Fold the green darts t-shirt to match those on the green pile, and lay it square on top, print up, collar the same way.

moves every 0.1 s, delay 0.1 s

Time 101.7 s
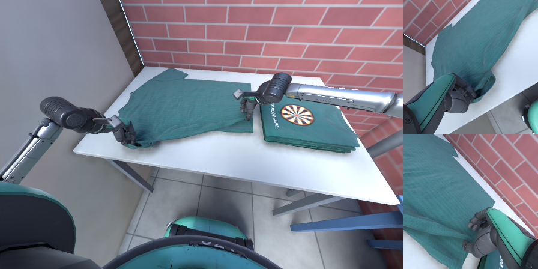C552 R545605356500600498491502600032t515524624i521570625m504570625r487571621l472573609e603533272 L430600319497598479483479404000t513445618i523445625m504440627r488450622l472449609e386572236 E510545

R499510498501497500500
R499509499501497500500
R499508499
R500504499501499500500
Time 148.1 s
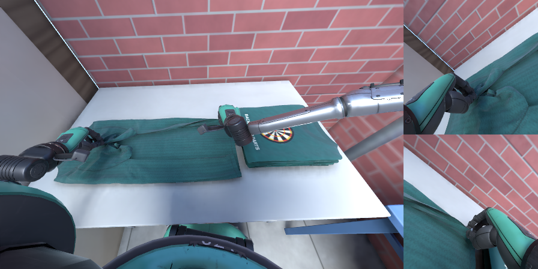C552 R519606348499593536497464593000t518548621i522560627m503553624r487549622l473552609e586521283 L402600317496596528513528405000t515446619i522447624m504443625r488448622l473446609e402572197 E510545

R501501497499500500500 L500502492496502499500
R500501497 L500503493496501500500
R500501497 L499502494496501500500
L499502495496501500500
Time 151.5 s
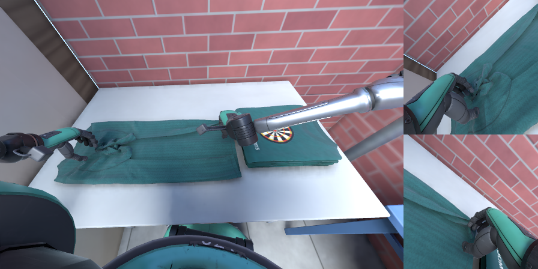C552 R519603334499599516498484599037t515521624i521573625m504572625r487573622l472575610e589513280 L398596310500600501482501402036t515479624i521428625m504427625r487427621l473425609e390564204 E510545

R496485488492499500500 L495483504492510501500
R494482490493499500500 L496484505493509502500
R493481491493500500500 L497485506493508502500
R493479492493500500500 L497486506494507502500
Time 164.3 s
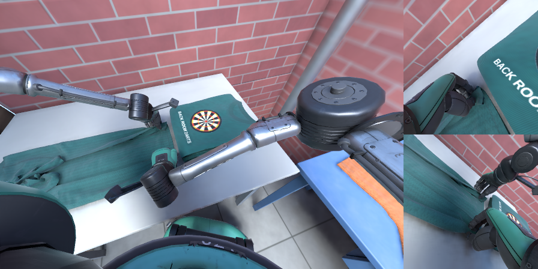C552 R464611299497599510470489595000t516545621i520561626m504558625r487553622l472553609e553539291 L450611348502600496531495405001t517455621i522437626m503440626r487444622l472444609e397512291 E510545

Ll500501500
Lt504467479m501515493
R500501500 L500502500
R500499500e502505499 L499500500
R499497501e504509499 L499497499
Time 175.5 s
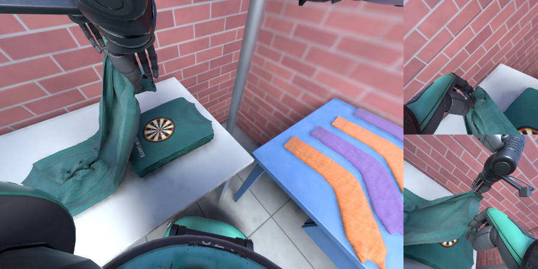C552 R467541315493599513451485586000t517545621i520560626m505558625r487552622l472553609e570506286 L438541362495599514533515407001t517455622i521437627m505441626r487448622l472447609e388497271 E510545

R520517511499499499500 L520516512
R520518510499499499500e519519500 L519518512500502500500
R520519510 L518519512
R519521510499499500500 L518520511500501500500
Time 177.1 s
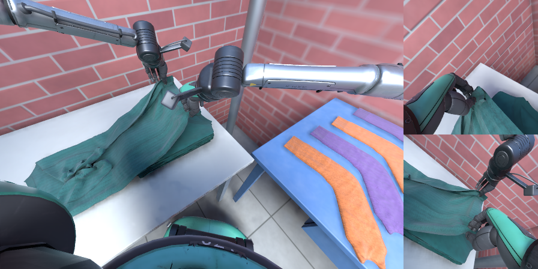C552 R490576329495600508446490584000t517545621i520560626m505558625r487552622l472553609e590527282 L461576376497599511529511405001t518455622i521437627m505441626r487448622l472447609e411498295 E510545

R506519504499500500500 L506519504499500500500
R506518503 L506518503499500500500
R505517502499500499500 L505517503499500500500
R505516502 L504515503
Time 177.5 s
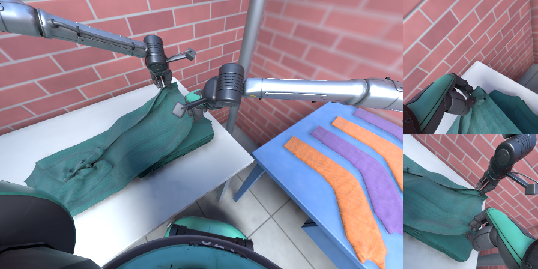C552 R493583330495600507446491584000t517545621i520560626m505558625r487552622l472553609e591530281 L464583378497600509529509405001t518455622i521437627m505441626r487448622l472447609e414501298 E510545

R504515502 L503514503499500499500
R504514502 L503514502
R504513501 L503513502
R504512501499500499500 L503512502499500500500
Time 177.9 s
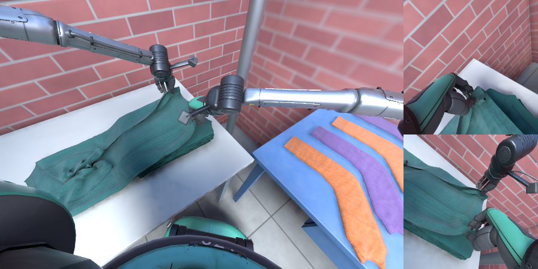C552 R494589331496600507446492584000t517545621i520560626m505558625r487552622l472553609e591533281 L465589379498600508529508404001t518455622i521437627m505441626r487448622l472447609e417504300 E510545

R503510501 L503510501
R501506501 L502506501
hold
hold
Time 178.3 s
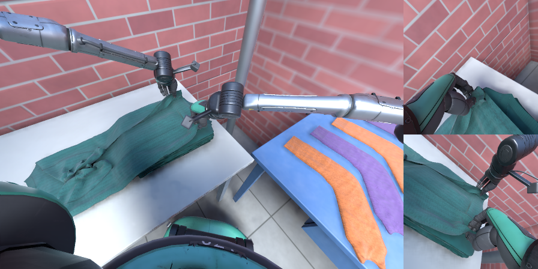C552 R495593332496600506446493584000t517545621i520560626m505558625r487552622l472553609e591534281 L466593379498600507529507404001t518455622i521437627m505441626r487448622l472447609e418505302 E510545

hold
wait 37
R501502500500501500500 L501503499
R503505500 L503506499
R504508500 L504508498e501507503
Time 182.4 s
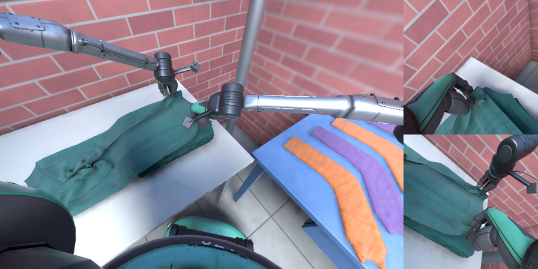C552 R496594332496600506446493584000t517545621i520560626m505558625r487552622l472553609e591535281 L466594379498600507529507404001t518455622i521437627m505441626r487448622l472447609e419505302 E510545

R503507499 L504507499e498511503
R502506499 L502506499e496511502
R502504499500500501500t504533480 L502504499t504466479e499507502
R502502499t502521489i500481492m499493496r500504500l500505501 L500502500t502478488i499521492m499509495r500495500l499495500e499504501
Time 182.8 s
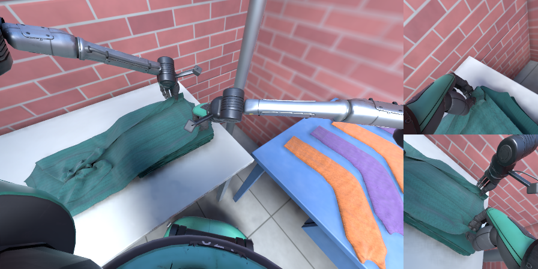C552 R497596331496600506446493584000t517545621i520560626m505558625r487552622l472553609e592536280 L468596378498600507529507404001t518455622i521437627m505441626r487448622l472447609e418509303 E510545

R502500498t499497500i501498498m499505499r500512500l499512501 L500500501t499503499i500504497m499496498r500488500l499490501e499502500
R502500497t498479503i501510499m499513500r501516500l500519500 L498500502t498521503i500492499m499488499r500484500l500482500
R502500497t498475503i500512499m500513500r501511499 L498500503t498524503i500489499m500487499r501489500l501485500
R502499497t499478502i500512500m500510500r500510499 L498499504t498523502i500488500r500490500
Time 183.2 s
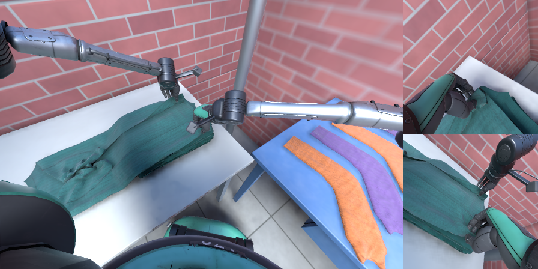C552 R497597331495600506446493584026t515528624i521568625m504569625r488567622l472571610e593536279 L467596379498600507529507404025t516471624i521431625m504431625r488433622l472430610e418510303 E510545

R502499497t500492500i500505500m500503500l501504500 L498500503t499510500i500496500m500497500l500495499
R502500496t500499500i500501500 L498499502t500501500
R502499497t500502500i500499500 L498499502
R502499497 L498499503
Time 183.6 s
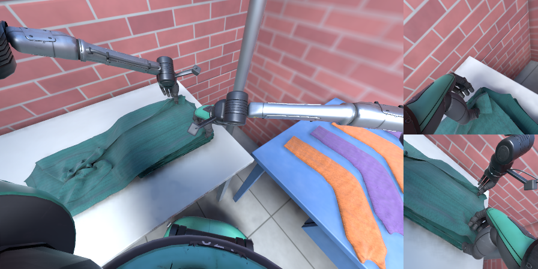C552 R498597329495600506446493584038t515520624i521573625m504573625r487573621l473575610e594536278 L466596380498600507529507404037t515480624i521427625m504428625r487427622l472426609e418510303 E510545

R502498497 L498499503
R502498496 L498498503
R502497496 L498497503
R501494497 L498494503
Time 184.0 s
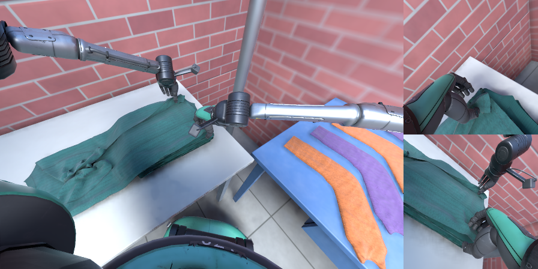C552 R499596328495600506446493584037t515521624i521572625m504573625r487573621l473575610e595536278 L466596382498600507529507404037t515479625i521427625m504428625r487427622l472425609e418510303 E510545

R500491497 L497491502
R498486497500501500500 L497485500500501500500
R497482496500502500500 L496482497500502500500
R492478493500504500500 L493477493500503500500
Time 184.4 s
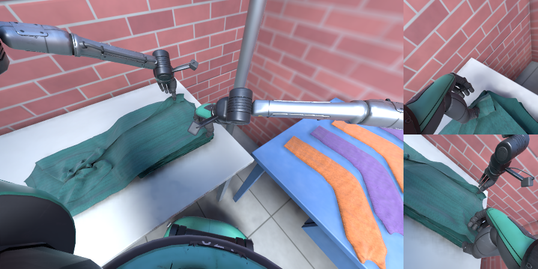C552 R498590327496600506448493585037t515521624i521572625m504572625r487573621l473575610e596534278 L464590382498600507527507404036t515479625i521427625m504428625r487427622l472425609e416508301 E510545

R488476490500506499500 L489476488500504500500
R481474487499509499500 L483475484499506500500
R476475484498512499500 L478476480498507500500
R470477480497514499500 L473477475497509500500
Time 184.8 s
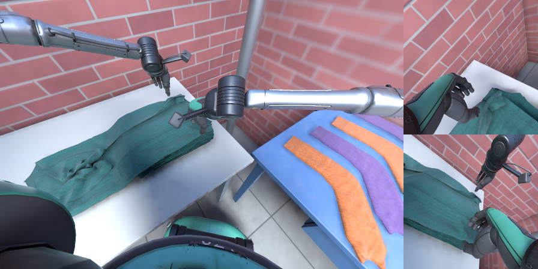C552 R491580321497600505460494592037t515521624i521572625m504572625r487573621l473575610e589529282 L457580375499600506519506402036t515479625i521427625m504428625r487427622l472425609e405503294 E510545

R466480477497514499500 L470479472497509500500
R465483477498513499500 L469484471497509500500
R468488478498510499500 L471488474497508499500
R474492483497507499500 L478493479497506499500
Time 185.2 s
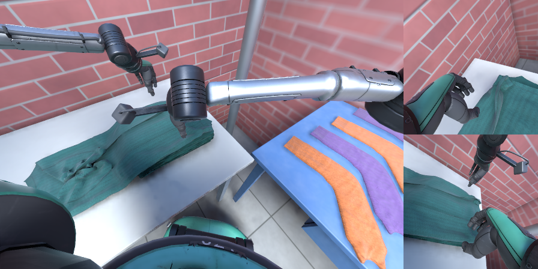C552 R479575313499600503475497597037t515521624i521572625m504572625r487573621l473575610e573525289 L447575365500600503508503400036t515479625i521427625m504428625r487427622l472425609e390505280 E510545

R482496488497504499500 L484496486497504500500
R490498494 L492498493
hold
hold
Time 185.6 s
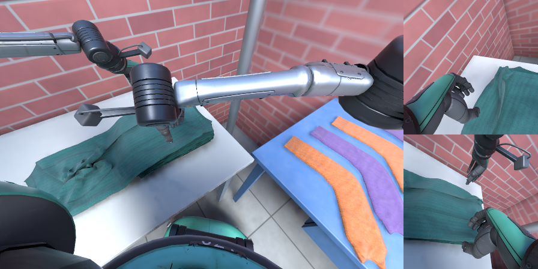C552 R474573310500600500478500598037t515521624i521572625m504572625r487573621l473575610e566524290 L442573361500600500504500400036t515479625i521427625m504428625r487427622l472425609e385508275 E510545

hold
L500500499
hold
hold
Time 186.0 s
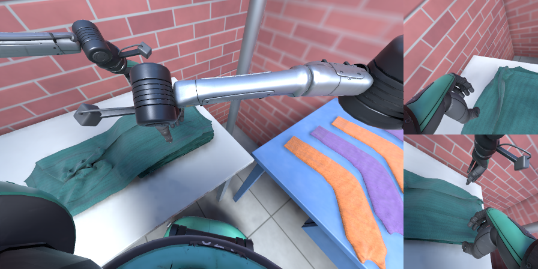C552 R474574310500600500478500598037t515521624i521572625m504572625r487573621l473575610e566525290 L442574361500600500505500400036t515479625i521427625m504428625r487427622l472425609e386508275 E510545

hold
B499503506
B498509517
B495517532
B493525545
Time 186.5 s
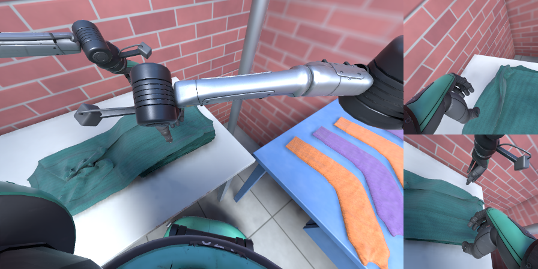C552 R474573310499600500478500598037t515521624i521572625m504572625r487573621l473575610e563525291 L442573361499600500505500400036t515479625i521427625m504428625r487427622l472425609e382508274 E510545

B490531557
B489536567
B487539574
L500499499 B486542579
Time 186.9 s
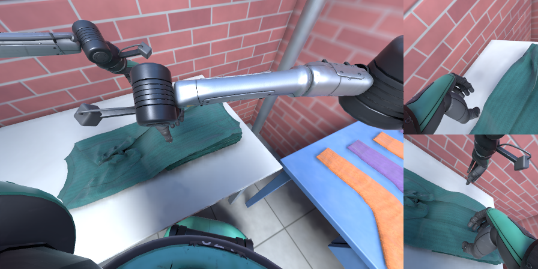C552 R474574310500600500478500598037t515521624i521572625m504572625r487573621l473575610e562525291 L442574361500600500505500400036t515479625i521427625m504428625r487427622l472425609e382508272 E510545

B485543582
B485543582
B486541579
B487538573
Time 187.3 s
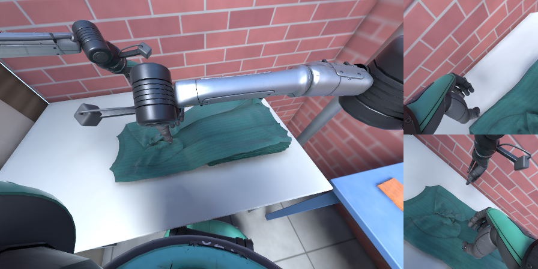C552 R474574310500600500478500598037t515521624i521572625m504572625r487573621l473575610e563525291 L442574361500600500505500400036t515479625i521427625m504428625r487427622l472425609e382508272 E510545

B489534566
B491529555
B494523543
B496516529
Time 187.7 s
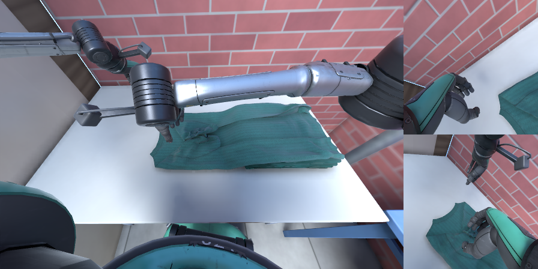C552 R474574310500600500478500598037t515521624i521572625m504572625r487573621l473575610e565525291 L443574361500600500505500400036t515479625i521427625m504428625r487427622l472425609e384508274 E510545

B498508516
hold
hold
hold
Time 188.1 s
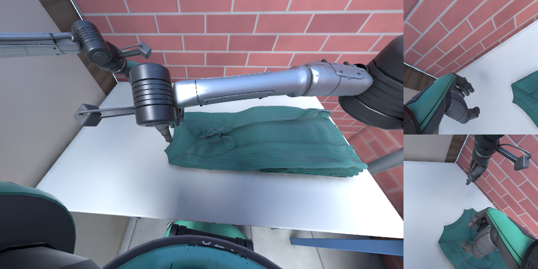C552 R474574310500600500478500598037t515521624i521572625m504572625r487573621l473575610e567525290 L442574361500600500505500400036t515479625i521427625m504428625r487427622l472425609e386508276 E510545

hold
hold
hold
L497499500
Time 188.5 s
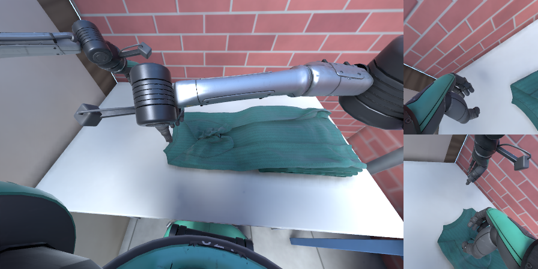C552 R474574310500600500478500598037t515521624i521572625m504572625r487573621l473575610e567525290 L442574361500600500505500400036t515479625i521427625m504428625r487427622l472425609e386508275 E510545

L491497501500499501500
L481496502500498502500
L470495502499498503500
L461494502498498503500e490505485
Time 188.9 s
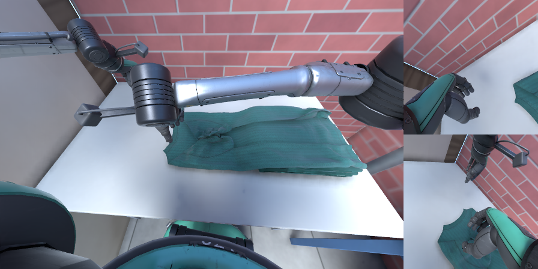C552 R474574310500600500478500598037t515521624i521572625m504572625r487573621l473575610e566525290 L437573362498600500506500400036t515479625i521427625m504428625r487427622l472425609e383510273 E510545

L455493500498497503500e489506482
L451495497497497503500e487511479
L448499494496498502500e487517479
L448504491494500501500e488521480
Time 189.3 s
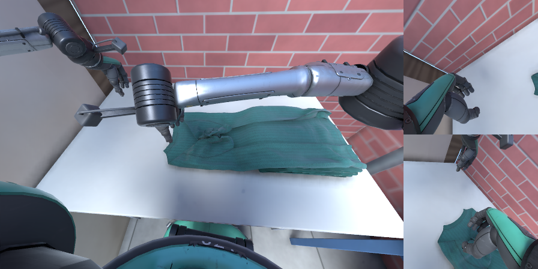C552 R474574310500600500478500598037t515521624i521572625m504572625r487573621l473575610e566525290 L419571361495600496510497401036t515479625i521427625m504428625r487427622l472425609e378514265 E510545

L452509489493502500500e489526480
L459515486492504498500e492533484
L468520486491508496500e494535487
Re500501500 L480525487491512494500e498538493
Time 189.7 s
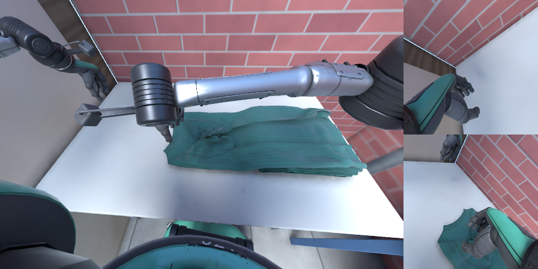C552 R474574310500600500478500598037t515521624i521572625m504572625r487573621l473575610e566525290 L401575356496599487506487401036t515479625i521427625m504428625r487427622l472425609e375527258 E510545

L493529489492516492500e502541500
L509530494493520490500e506543505
L521531497494524489500e511542512
L534527502497528489500e515539519
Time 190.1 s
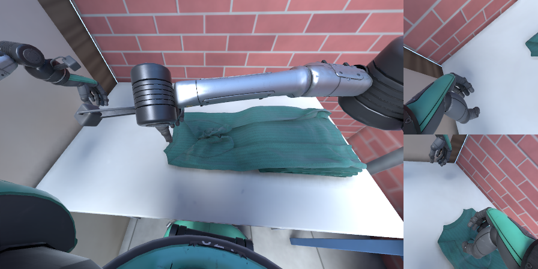C552 R474574310500600500478500598037t515521624i521572625m504572625r487573621l473575610e566525290 L400587352504597476481477405036t515479625i521427625m504428625r487427622l472425609e377544260 E510545

L546521506500531489500e519535524
L554515509502533489500e523530529
L560507512504534490500e527524533
L564501514506535491500e530518536
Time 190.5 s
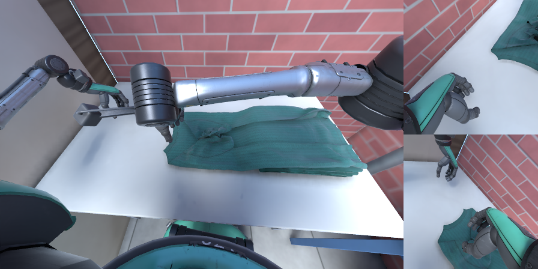C552 R474573310500600500478500598037t515521624i521572625m504572625r487573621l473575610e566525290 L419595355507596473439483423036t515479625i521427625m504428625r487427622l472425609e386556271 E510545

L567496515509535493500e532514537
L567490516511534494500e534510537
L565486514512532495500e534505534
L561483512512529496500e533499531
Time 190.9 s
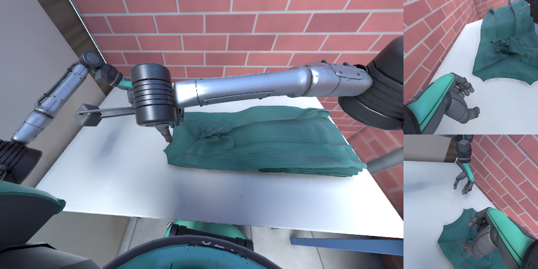C552 R474573310500600500478500598037t515521624i521572625m504572625r487573621l473575610e566525290 L446592361505598481409497459036t515479625i521427625m504428625r487427622l472425609e399560286 E510545

L554482509511526497500e530495527
L547482506510523497500e527494523
L538484504509519498500e522494518
L529486502507515499500e517494513
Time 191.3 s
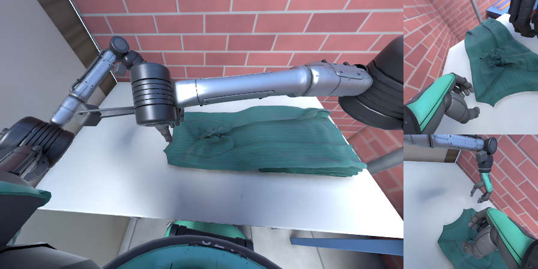C552 R474573310500600500478500598037t515521624i521572625m504572625r487573621l473575610e566525290 L467586364505600494400505494036t515479625i521427625m504428625r487427622l472425609e410558295 E510545

L520490501505510500500e512495509
L512494500503506500500
hold
hold
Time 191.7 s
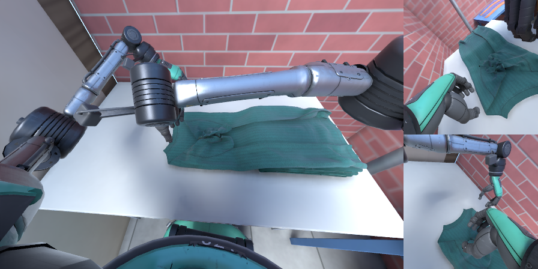C552 R474573310500600500478500598037t515521624i521572625m504572625r487573621l473575610e566525290 L474582365505600500400505507036t515479625i521427625m504428625r487427622l472425609e414556298 E510545

hold
hold
Rt500499500i500501500m500501500r500501500l500501500 L500500500r500499500l501499500
R500501500500503500500t500496500i500504500m500504500r500504500l500504500 L500501500t500504500i500496500m500496500r500496500l501496500
R500503500500506500500 L500503500l500496500
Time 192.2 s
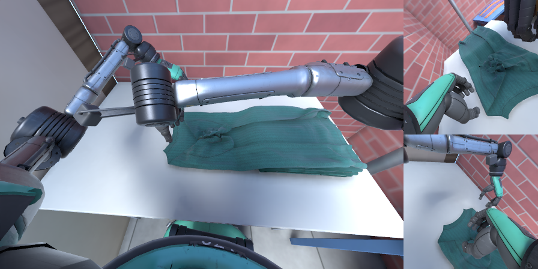C552 R474574310500600500479500598039t515520624i521574625m504574625r487574621l473577610e566525290 L474582365505600500400505507038t515480624i521427625m504427625r487426622l473424609e414557298 E510545

R500505499501508500500 L500504500500500499500
R500505500501509500500 L500504499t500501500
R500505500500510500500 L501504499
R500506500500511500500 L501504500
